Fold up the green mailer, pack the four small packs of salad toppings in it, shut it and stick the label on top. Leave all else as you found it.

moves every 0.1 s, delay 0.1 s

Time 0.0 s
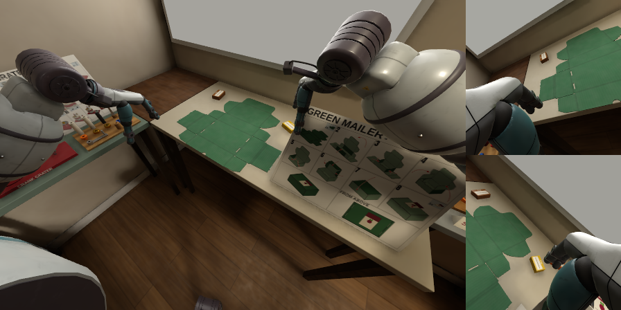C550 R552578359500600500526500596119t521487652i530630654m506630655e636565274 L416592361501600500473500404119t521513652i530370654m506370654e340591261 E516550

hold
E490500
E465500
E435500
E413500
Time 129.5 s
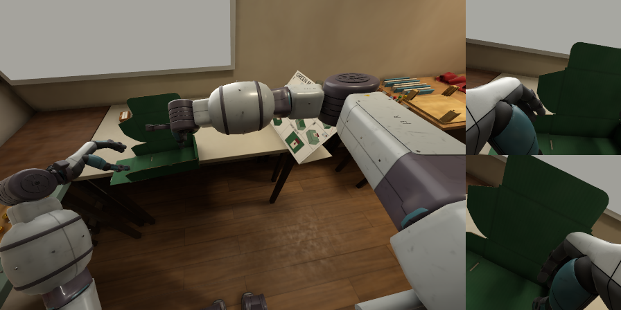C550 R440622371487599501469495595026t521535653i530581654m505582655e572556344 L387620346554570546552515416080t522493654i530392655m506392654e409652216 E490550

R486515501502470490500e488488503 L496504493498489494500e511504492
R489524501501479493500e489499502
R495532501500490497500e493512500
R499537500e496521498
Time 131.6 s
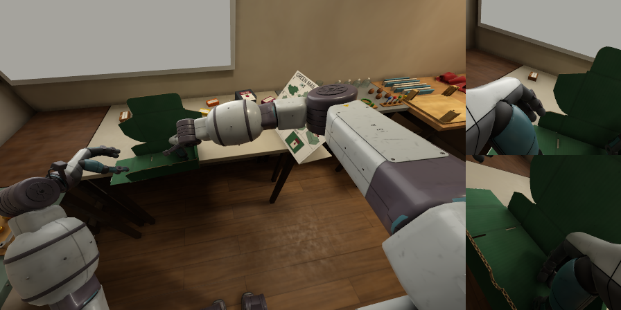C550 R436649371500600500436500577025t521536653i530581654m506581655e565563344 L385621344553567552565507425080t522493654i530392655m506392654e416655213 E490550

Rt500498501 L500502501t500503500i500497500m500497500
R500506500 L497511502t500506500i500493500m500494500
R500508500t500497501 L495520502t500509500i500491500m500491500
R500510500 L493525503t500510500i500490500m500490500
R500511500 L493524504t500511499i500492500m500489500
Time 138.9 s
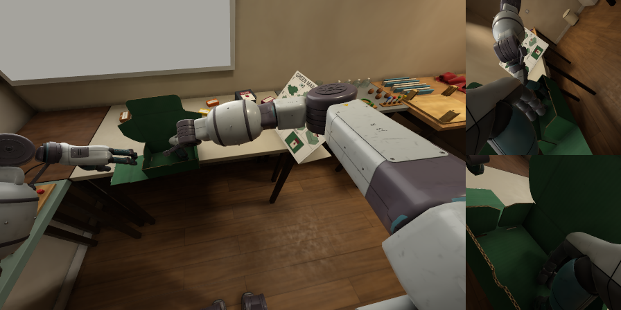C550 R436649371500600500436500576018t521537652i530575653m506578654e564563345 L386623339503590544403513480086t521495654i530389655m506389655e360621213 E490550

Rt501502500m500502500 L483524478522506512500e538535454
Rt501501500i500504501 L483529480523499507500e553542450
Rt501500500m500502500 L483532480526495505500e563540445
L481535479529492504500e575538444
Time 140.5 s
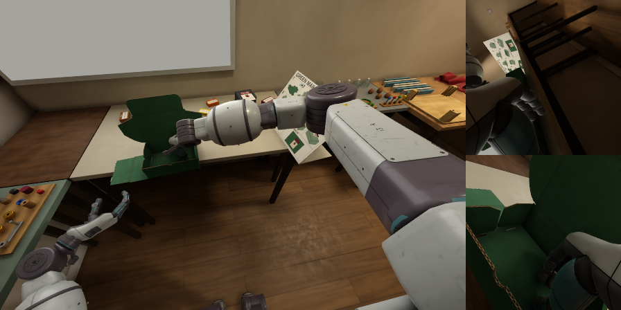C550 R435649372500600500436500576024t521536653i530579654m506580654e564563345 L366661322475516596403500475086t521495654i530389655m506389655e420651176 E490550

Rt501501500i500501500
L499502501
Rt501500500
Rt501501500
Rt501502500i500499500
Rt501504500m500499500 L499501502t500502500i500499500m500501500
Ri500498500 L495500514t500498500i500503500m500505500
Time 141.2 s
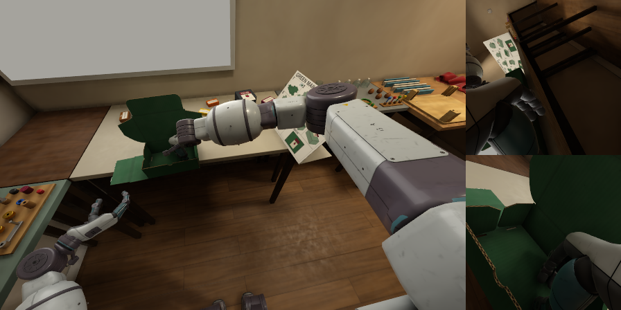C550 R435649371500600500436500576023t521536652i530579654m505580654e564563345 L366661321475516596403500475086t521495654i530389655m506389655e420651176 E490550

Ri500499500 L491498530500499500500t500494500i500506500m500508500
Rt501502500m500501500 L489495533499498499500t500491500i500509500m500510500
Rt501501500i500501500 L491493526498499497500t500491500i500510500m500510500
Rt501501500 L494488515498500494500t500492500i500511500m500510500
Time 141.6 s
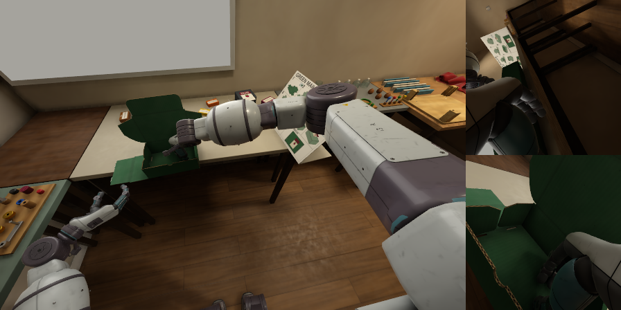C550 R435649371500600500436500576022t521537653i530578654m505579654e564563345 L363660331474516595404500474074t522490654i530395655m506397655e416652183 E490550

Rt501500500 L497484507497500492500t500492500i500511500m500511500
L499483505494501488500t500491500i500506500m500505500
Ri500502501 L499483507491502483500t500491500i500506500m500505500
L498483509488503479500t500499499i500504499
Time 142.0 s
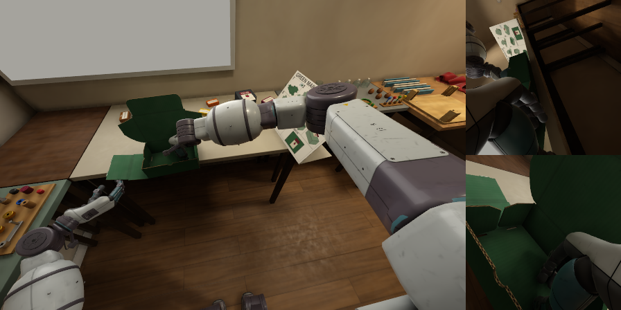C550 R436649371500600500436501577022t521537652i530578654m505580654e564562345 L362654334477524594404510474051t522480654i530408655m506409655e410651186 E490550

Rt501501500i500501500 L498485511487505476500t500491498i500510498m500506499
L503482515487507475500t501481496i500515497m500507498
L510478519487508473500t501479496i500514497m500507498
Rt501502500i500499500 L516475522488510472500t499505501i500493501m499495501
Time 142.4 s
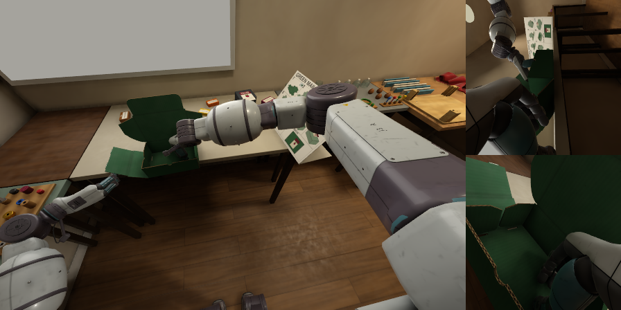C550 R436649372500600500436500577022t521537652i530579654m505580654e564563345 L363647338495545589410537476030t522468652i530419653m506416653e396646193 E490550

Rt501504500i500498500m500499500 L520475524488511472500m499492502
L523480522491509479500i500489502m499491502
L526487520494506487500m500495501
Rt501502500i500499500 L529492517496505491500
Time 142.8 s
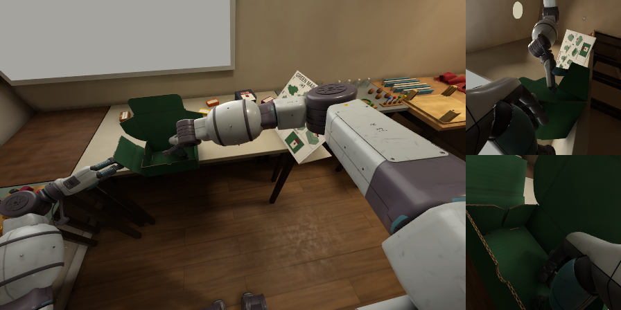C550 R436649372500600500436500577021t521538652i530579654m505580654e564563345 L373637347526555579426564480039t521471653i530413654m505411655e387643206 E490550

Rt501500500i500501500m500501500 L529492517496505492500
Rt501499500 L528492517496506493500m500501500e500499517
L528492518496506493500m500502499e500499517
Rt501498501i500501501 L527495516495506494500m500503499e498498517
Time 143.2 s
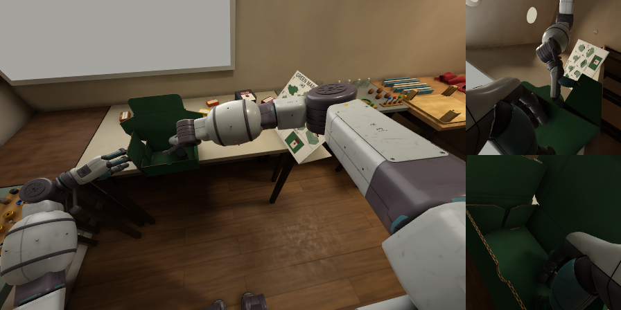C550 R435649372500600500436500577020t521538652i530579654m505580654e564563345 L386633353539556573433572481042t521473653i530413654m506409655e388643213 E490550

Rt501500501 L526499512493507497500i500498501
Rt501501500i500500501 L523503511490508506500i501491502m500501500
Ri500501500 L520507510486508517500i501490502
Rt501500500i500502500 L514508509484506526500i501494501
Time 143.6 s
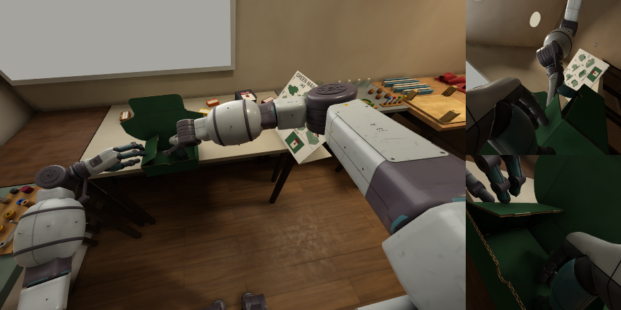C550 R436649372500600500436500577021t520538652i530578654m505580654e565563345 L397631358547562562432571481040t521473653i529413654m506411654e384640220 E490550

Rt501499501 L510510506483505531500
L508513505483504533500i500500501
Rt501500500i500501500 L507515505484502533500i500502500
L505511504489501523500i500503500
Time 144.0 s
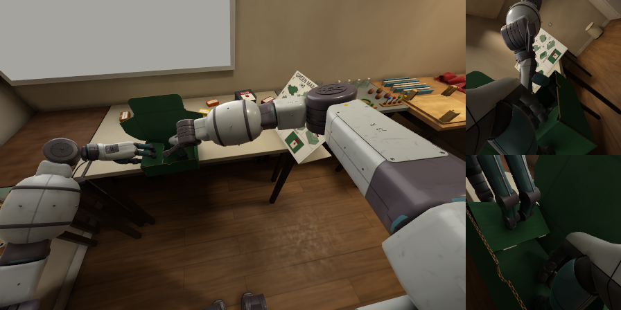C550 R435649372500600500436500576021t520538652i530579654m505580654e564563345 L401636359519589541408531475043t521473653i530407655m506411654e367626228 E490550

Rt501498501i500501501 L501506502495500510500i500503499
Rt501500501i500500501 Li500503499
Rt501503500i500498500m500499500 Li500504499
Rt501501500i500499500 Li500502500
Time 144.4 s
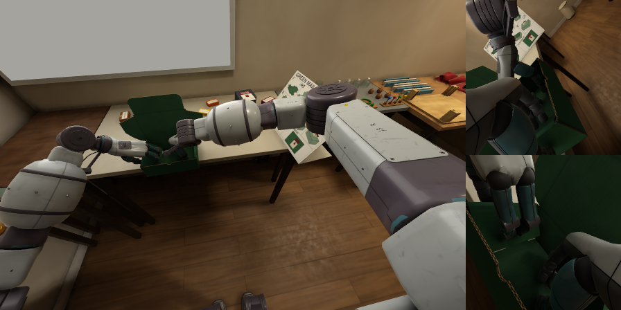C550 R435649372500600500436500576021t520538652i530578654m505580654e564563345 L401639359499595532404508473043t521473653i530409655m506411654e362620233 E490550

Rt501500500i500501500m501500500 L498504503500502501500t501496500i500501500
Rt501499500 L498507504499503504500
Rt501499501 L497510505498504505500t500496500
Rt501498501i500502501m500501501 L497511505498504506500t500497500
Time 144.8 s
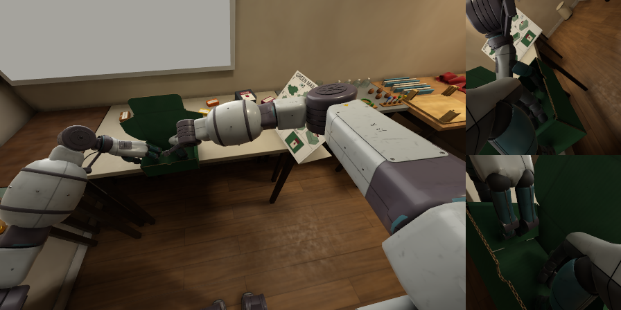C550 R435649372500600500436500577020t520538652i530578654m506580654e564563345 L401640360497595531403506475040t521470653i530409655m506411654e362620235 E490550

Rt501499501i500501501 L497508504t500497500
Lt500497500
Rt501498501i500502501 L497502501
L496502501t500498500
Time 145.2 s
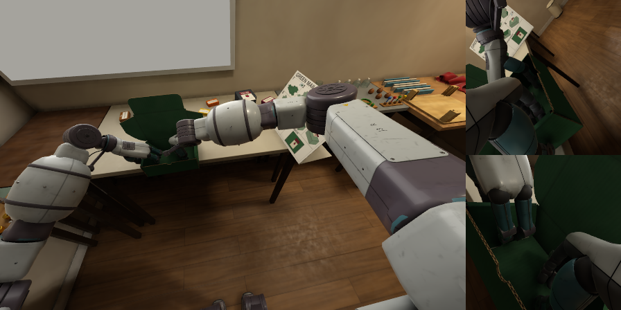C550 R435649372500600500436500576020t520538652i530578654m506580654e564563345 L400643361494595530402500479036t522466653i530409655m506411654e362619237 E490550

L496501501t500498500
L496499501t500498500
L496498501t500498500
Rt501497501i500503500 L497498501
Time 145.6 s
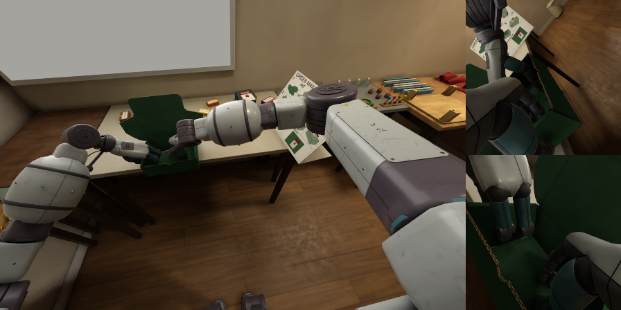C550 R435649372500600500436500576020t520538652i530578654m506580654e564563345 L399643360494595530402500479034t522464653i530408655m506411654e362618236 E490550

L497499501t500498500
hold
L497501501t499498500
L497501501
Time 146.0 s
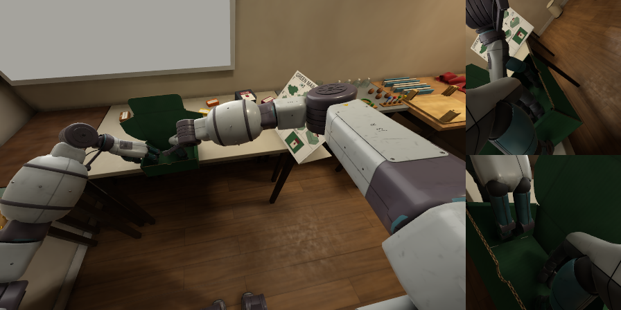C550 R435649372500600500436500576021t520538652i530580654m506580654e564563345 L399642360494595530402500479032t522462653i530407655m506411654e361618236 E490550

L497501501t500498500
hold
L498501501
Lt500498501
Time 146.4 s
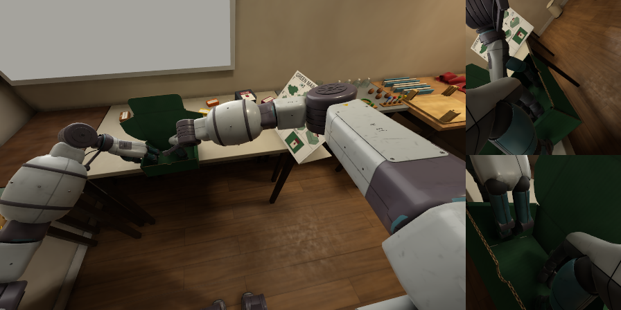C550 R435649372500600500436500576021t520538652i530580654m506580654e564563345 L398642360494595530402500479030t522459653i530407655m506410655e361618236 E490550

hold
Lt500497500
Lt500496500
Lt500496500
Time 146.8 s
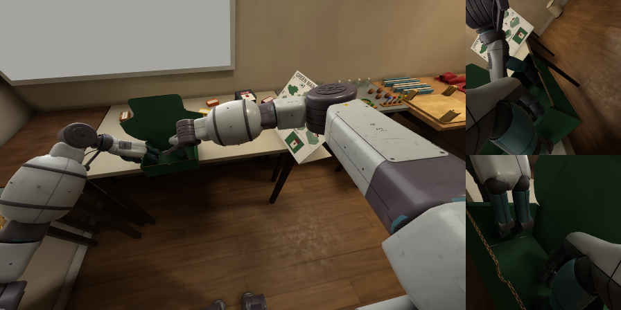C550 R435649372500600500436500576021t520538652i530580654m506580654e564563345 L398642360494595530402500479028t522457654i530407655m506410655e361618236 E490550

Lt500496500
L498502501t500496498i500505499m500502499
Lt501485494i500513497m500506498
Lt503475489i500520495m500510497
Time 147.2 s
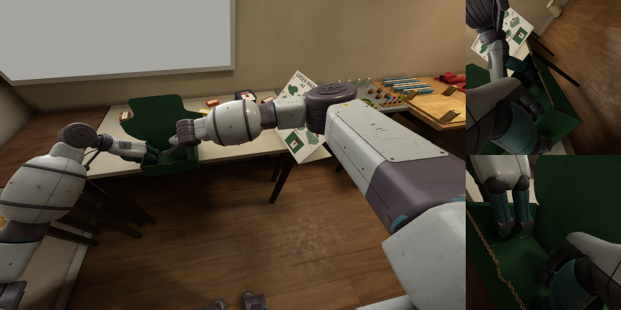C550 R435649372500600500436500576021t520538652i530580654m506580654e564563345 L398642360493595530402500479025t522454654i530408655m506411654e361617236 E490550

Lt503473488i499519495m500510497
L500501501
Lm501507498
Li500516496
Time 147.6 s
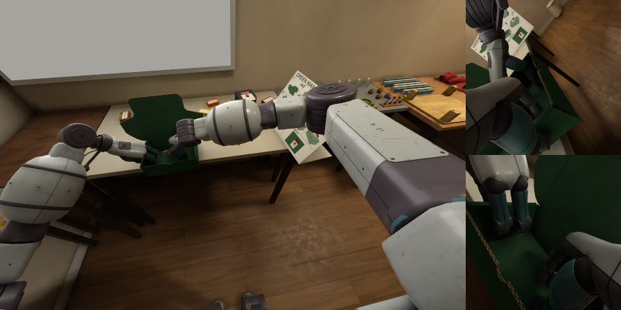C550 R436649372500600500436500577021t520538652i530579654m506580654e564563345 L397642360494595530402500479016t521450652i529414654m505415653e361618236 E490550

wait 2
L500500501
L500499501
hold
L499498501
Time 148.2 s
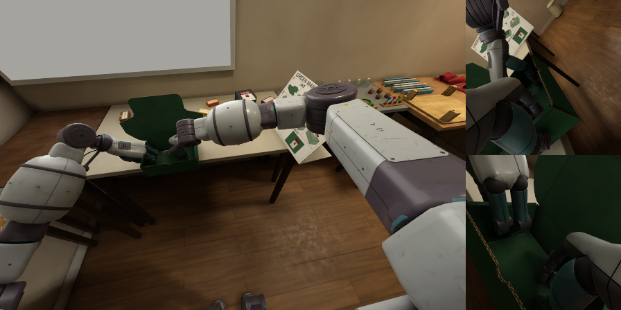C550 R435649372500600500436500576021t520538652i530579654m506580654e564563345 L397642360494595530402500478016t522450652i530414654m506415653e361617236 E490550

hold
R501511500 L498498501
hold
L497499500
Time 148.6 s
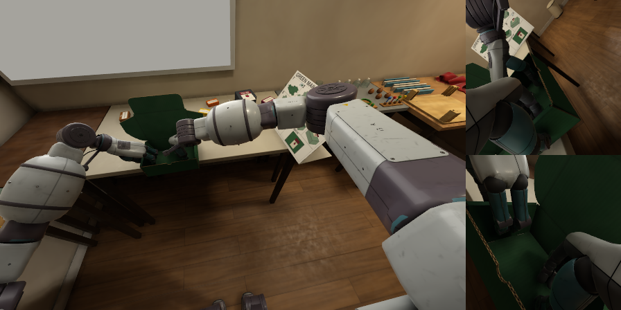C550 R435649372500600500436500576021t520538652i530579654m506580654e564563345 L397642360494595530402500479015t522450652i530413654m506415653e361617236 E490550

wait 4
L498498501
hold
hold
hold
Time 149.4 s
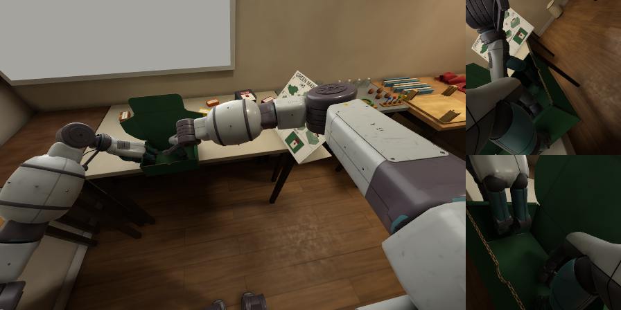C550 R435649372500600500436500576021t521538653i530579654m506580654e564563345 L397641360494595530402500479015t522449651i530413654m506414653e361617236 E490550

L497498500
hold
hold
Lt503477490i500518495m500509497
hold
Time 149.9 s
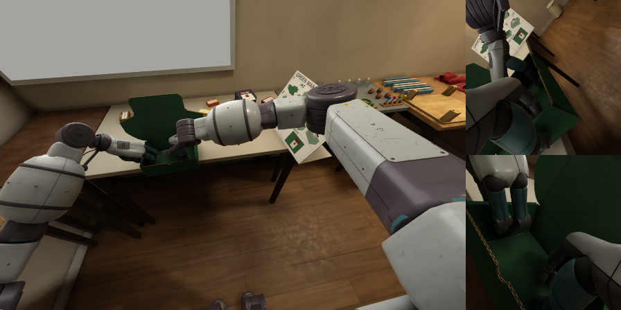C550 R435648372500600500435500576021t521538653i530579654m506580654e564563345 L397641360494595530402501479015t522449651i530413654m506414653e361617236 E490550

hold
hold
hold
hold
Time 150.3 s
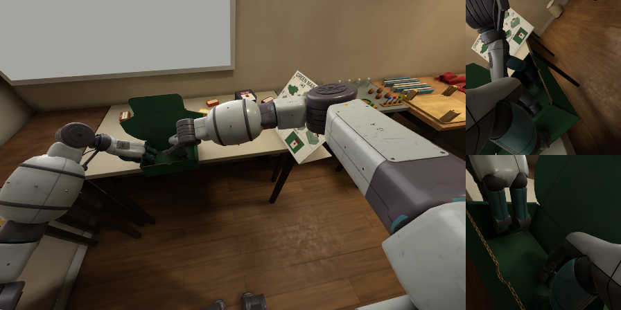C550 R435648372500600500435500576021t521538653i530579654m506580654e564563345 L396641360494595530402500479013t522448651i530415653m506416653e361617236 E490550

L499498501
L499497501
hold
L499498500
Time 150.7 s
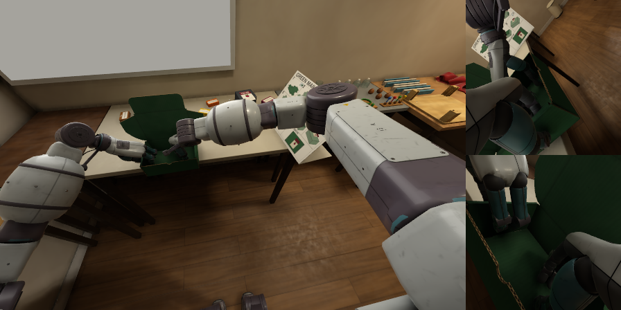C550 R435648372500600500436500576021t520538653i530579654m506580654e564562345 L396641360494595530402500479009t523447651i530417653m506417652e361617236 E490550

hold
hold
L499499501t502480491i499512497m500506499
Lm500506499
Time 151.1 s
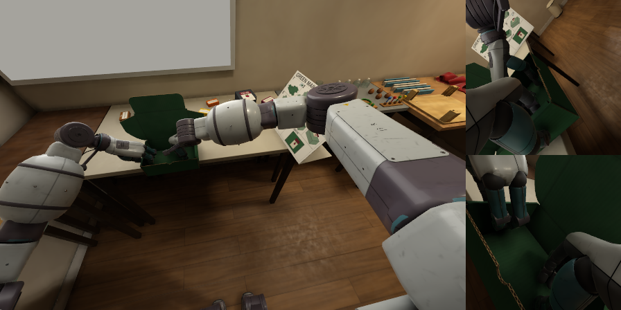C550 R435648372500600500436500576022t520537653i530579654m506580654e565562345 L396641360493595530402500478005t523444650i530420652m506419652e360617236 E490550

hold
Lt502480491i500512497m500507498
hold
L500501501499500503500t502479491
L500503501499500505500
